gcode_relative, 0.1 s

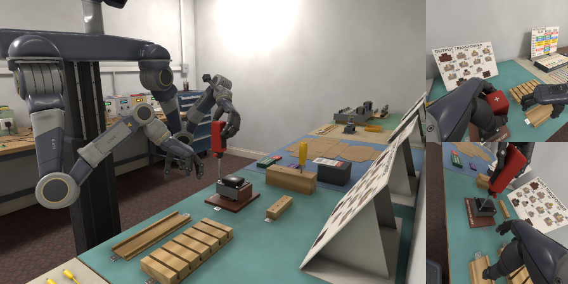R 330 76 143, -1 0 -100, 71 71 0, 88, tips 15 -5 124, 24 98 125, 6 99 126, -10 41 66, -21 39 59. L 362 235 261, -6 -59 -81, -99 15 -3, 36, tips 17 -18 125, 20 -70 125, 5 -69 125, -12 -68 121, -28 -66 109. Base. Camera 934 -541 479, -59 77 -25, 79 61 -2

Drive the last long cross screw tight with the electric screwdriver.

T1 G91 G1 X0.0 Y0.0 Z0.0 A0.0 B0.0 C0.0 S88.0
T2 G91 G1 X-0.2 Y-0.3 Z-1.6 A0.0 B0.0 C0.0 S21.1
